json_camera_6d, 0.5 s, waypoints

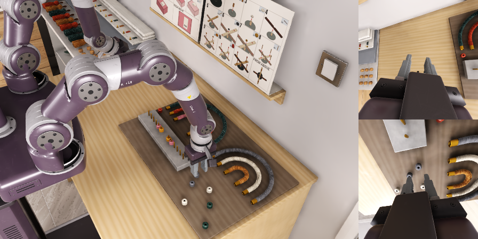R 68 171 1149, 0 73 68, 86 -34 37, 31. L -203 -259 1428, 49 20 85, 30 88 -38, 36. Base. Camera 973, 0 -74 -67
{"right": {"position": [0.068, 0.171, 1.149], "rotation": [-0.508, -0.586, 0.631, 0.862, -0.342, 0.375], "gripper": 0.031}, "left": {"position": [-0.203, -0.259, 1.428], "rotation": [0.819, -0.437, -0.372, 0.296, 0.877, -0.378], "gripper": 0.036}, "base": [0.000, 0.000, 0.000]}

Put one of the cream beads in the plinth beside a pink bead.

{"right": {"position": [0.103, 0.217, 1.126], "rotation": [-0.508, -0.580, 0.637, 0.861, -0.345, 0.373], "gripper": 0.031}, "left": {"position": [-0.202, -0.259, 1.427], "rotation": [0.819, -0.438, -0.372, 0.297, 0.877, -0.378], "gripper": 0.036}, "base": [0.000, 0.000, 0.000]}
